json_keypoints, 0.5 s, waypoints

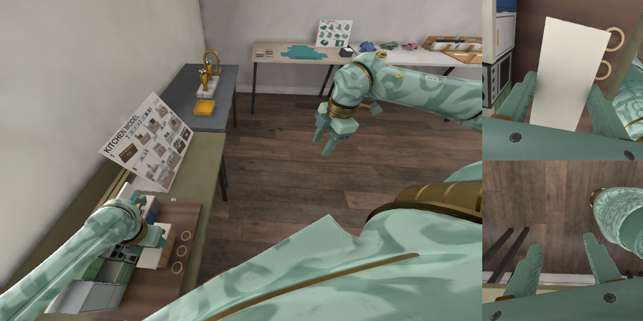R 311 -424 305, 0 0 -100, -96 26 0, 48. L 324 158 114, 0 1 -100, -51 -86 -1, 57. Base. Head -26 50. Camera 97 -34 668, 57 -28 -77, -44 -90 0
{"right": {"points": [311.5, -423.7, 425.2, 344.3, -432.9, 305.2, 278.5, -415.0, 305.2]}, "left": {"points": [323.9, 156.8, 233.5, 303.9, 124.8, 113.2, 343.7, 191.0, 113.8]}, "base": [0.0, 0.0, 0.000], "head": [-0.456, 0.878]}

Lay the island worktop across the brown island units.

{"right": {"points": [311.7, -423.7, 425.2, 344.5, -432.9, 305.2, 278.7, -415.0, 305.2]}, "left": {"points": [324.4, 156.5, 224.2, 305.9, 126.9, 103.9, 342.8, 188.4, 104.5]}, "base": [0.0, 0.1, 0.000]}
